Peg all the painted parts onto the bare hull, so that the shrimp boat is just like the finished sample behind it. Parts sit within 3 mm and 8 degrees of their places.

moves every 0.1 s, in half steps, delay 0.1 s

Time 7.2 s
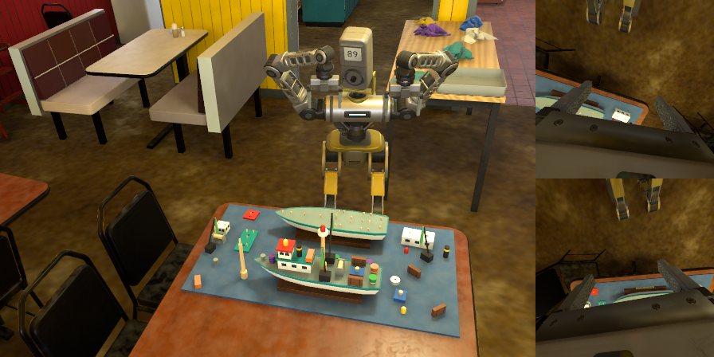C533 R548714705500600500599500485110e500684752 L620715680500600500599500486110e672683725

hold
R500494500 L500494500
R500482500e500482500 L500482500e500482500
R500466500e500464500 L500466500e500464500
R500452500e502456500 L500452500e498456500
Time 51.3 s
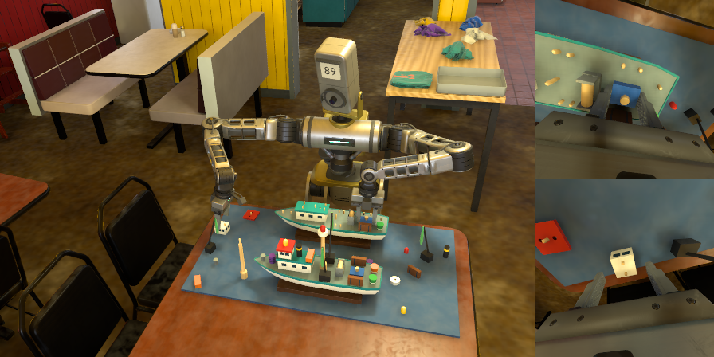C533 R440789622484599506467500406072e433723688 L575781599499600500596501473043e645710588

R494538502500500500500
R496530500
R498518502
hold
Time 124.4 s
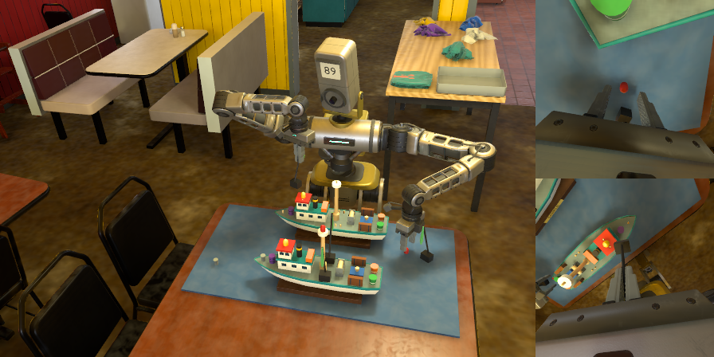C533 R517731629499600500426499567005e452683659 L609794578500600500570500572047e673724607

R607496480500462498500
R609506480500462498500e591474435
R603524482500464498500
R591550485500468500500
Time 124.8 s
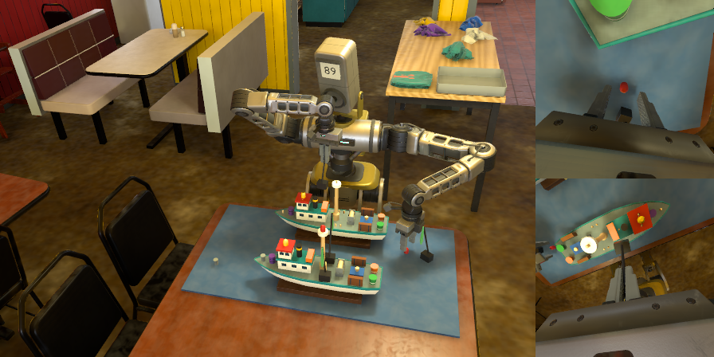C533 R543731624499600500409499540005e471676643 L609794578500600500570500572047e673724607

R569574487500476498500
R543590489500488498500
R522584494
R508564499
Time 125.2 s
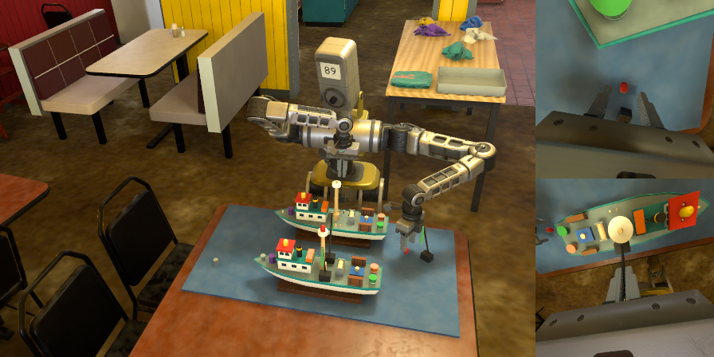C533 R555744622499600501404499527005e485679631 L609794578500600500570500572047e673724607

R502538500
R500516500
hold
hold
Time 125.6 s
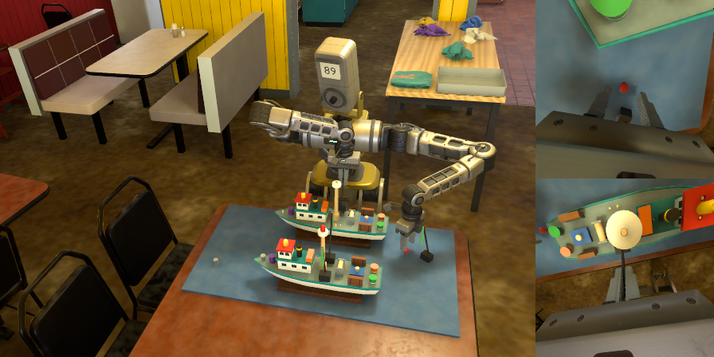C533 R557754622500600500404500527005e487681628 L609794578500600500570500572047e673724607

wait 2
R498500498
R498504498
R498510500
R500512500
R500512500
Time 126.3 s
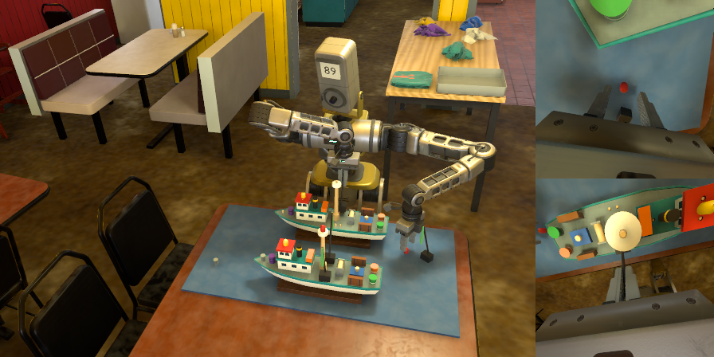C533 R556755622500600500404500527005e487682628 L609794578500600500570500572047e673724607

R500510500
R500512500
R500512500
hold
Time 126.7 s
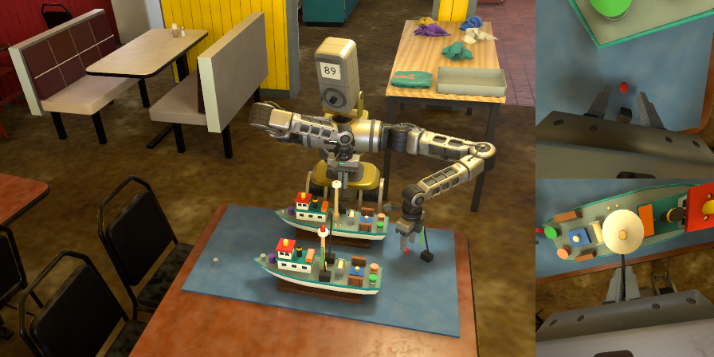C533 R556757622500600500404500527005e487683627 L609794578500600500570500572047e673724607

hold
R498500500500500500515 L498514498498500500488
L496528498
L498534498
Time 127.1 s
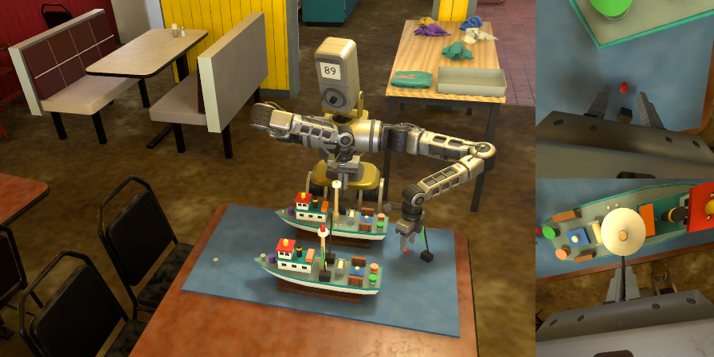C533 R556758622500600500404500527005e487683627 L608794578500600500570500572047e672724607

L500530498
L500518500
hold
hold
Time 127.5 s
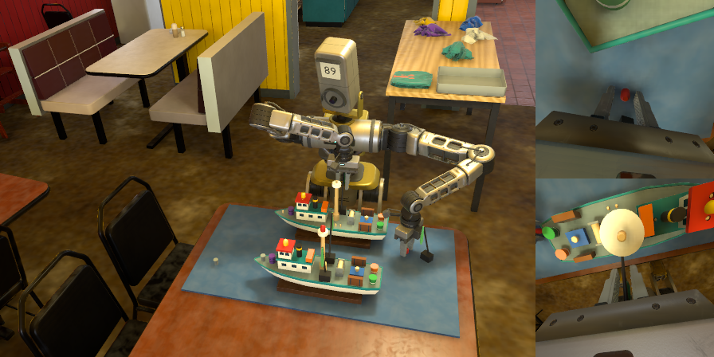C533 R556758622500600500404500527020e487683627 L608801578500600500570500572035e671726606

hold
R502500500500500500516 L502500500500498500465
hold
R500500500 L500500500
hold
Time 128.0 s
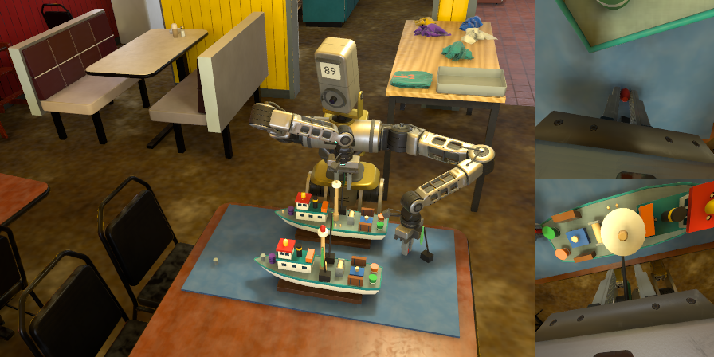C533 R556758622500600500404500527036e487683627 L608801578500600500569500572015e672726606

R498482500 L498482500
R496450498 L496448502
R488422495500498500500 L487422507500502500500e498472502
R471412488500494500500 L473410512
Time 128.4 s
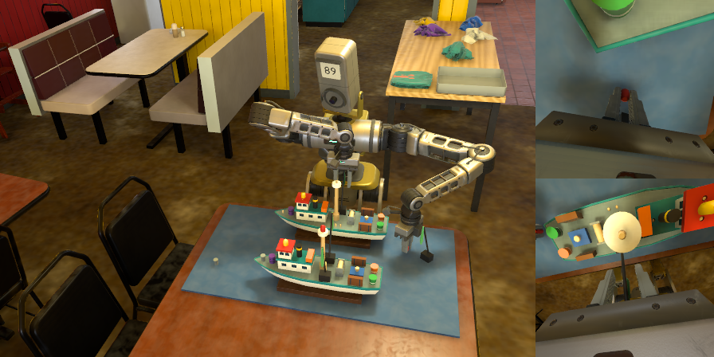C533 R556753621500600500404500527036e486681628 L608796578500600499569501572015e672724607

R448422480500490500500 L459408517500504498500
R427442470500486500500 L450412524
R413468465500482500500 L440420529502504500500
R405492461500480500500 L432426531502506500500
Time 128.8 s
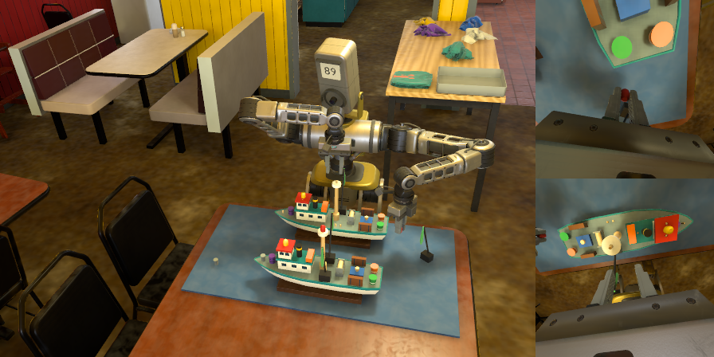C533 R545737617500600500402500520036e475681635 L600777582500600499571500571015e668717603

R403510461500478502500e430536525 L426432534500506500500
R405518461500476502500e436538525 L425436536500506502500
R405522461500476502500e440542527 L425436536502506502500
R405524461500476500500e444544528 L424436534502504500500
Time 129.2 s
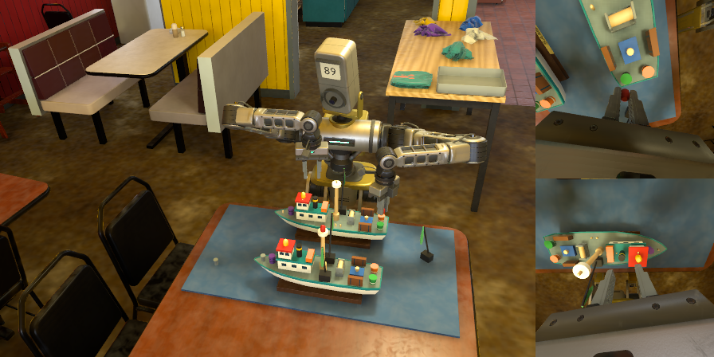C533 R525737609500600500400500504036e460689640 L584761589500600499574500567015e656707595

R405526461500476500500 L424438534500504500500
R407528463500474500500 L425438536500506500500
R409532463498474502500 L425438536e421448494
R409536463498474502500 L425436536500504502500
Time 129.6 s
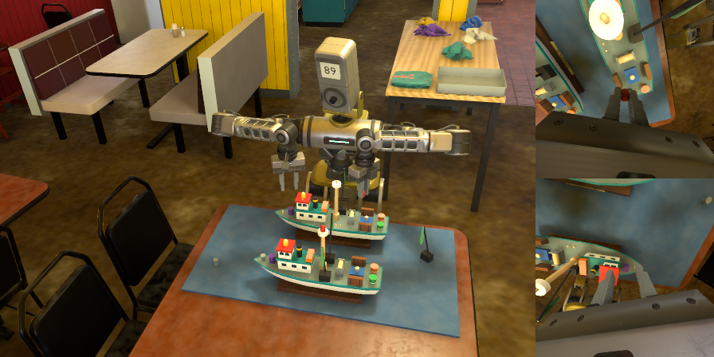C533 R504743601501600501401501485036e449698647 L568747597501600500576500565015e640697590

R409538463500472500500 L427440536500504502500
R411540463500472500500 L428450534500504500500
R413544465498474500500 L444476524
R413548465498474500500 L473508512500502500500
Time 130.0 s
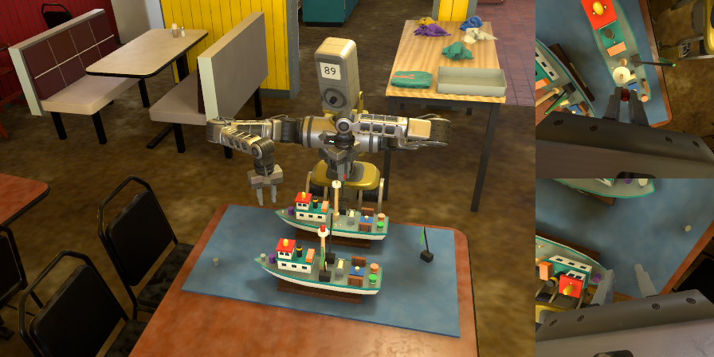C533 R487750594500600501405500468036e443707651 L554736604500600500578500563015e622687591

R415550464500474502500e491520509 L492522503
R417550464500474502500 L500516500
R415550466498476500500 L500504500
R415552466498476500500
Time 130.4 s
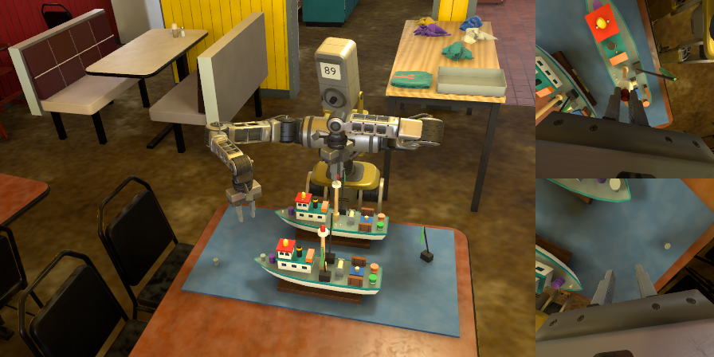C533 R468760587500600501413500451036e441712653 L549737607501600500579500562015e618687591

R417554466500476500500
R421558466500478500500
R427566470498480500500
R438576473498482502500
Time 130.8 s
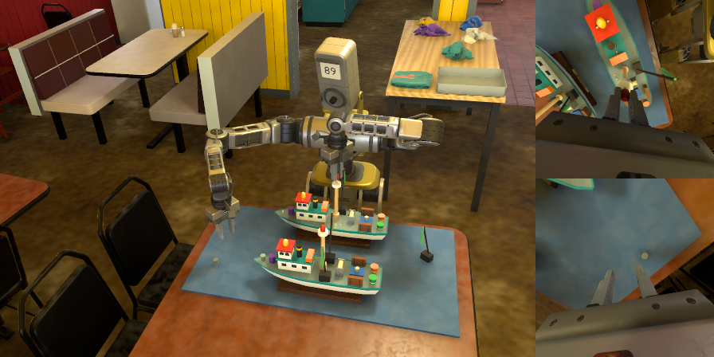C533 R449772580501600501423501437036e441718650 L549737607501600500579500562015e618687591

R456576479500488502500
R479568490500494500500
R494548496
R500522498
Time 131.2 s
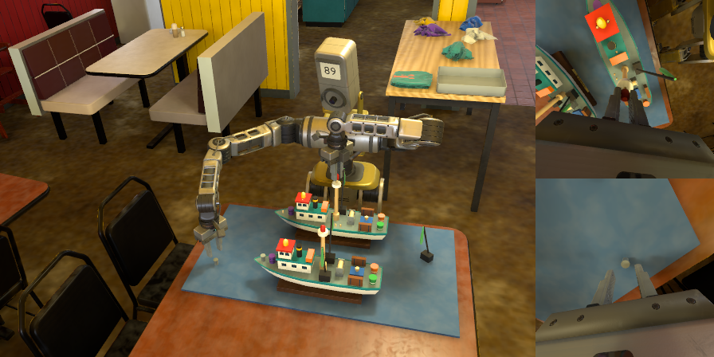C533 R437788575500600501430501429036e443725646 L549737607501600500579500562015e618687591

hold
hold
R500498500
hold
